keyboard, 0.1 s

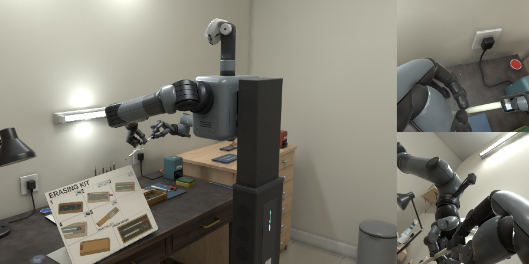R -237 407 2054, -66 47 -59, -35 -89 -31, 0, tips 16 36 124, 24 56 125, 6 44 75, -13 40 67. L -285 450 2006, 63 74 22, 71 -43 -56, 0, tips 17 -37 108, 24 -51 110, 6 -45 63, -14 -43 56. Base. Camera 696, 0 19 98, 100 0 0

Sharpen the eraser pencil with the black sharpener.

R> thumb 1 4 -1 index 0 -3 -2
